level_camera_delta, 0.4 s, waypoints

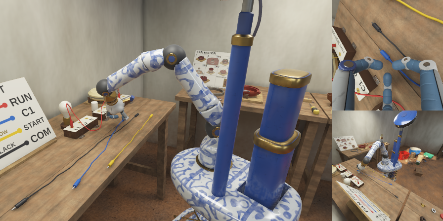R -219 500 1089, 13 80 59, -15 61 -78, 22, tips 0 -19 132, 17 9 132, -17 9 132. Base. Camera 542, 1 39 92, 100 -3 0

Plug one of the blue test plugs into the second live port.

R504531522500508501500t500500500i500500500m500501500
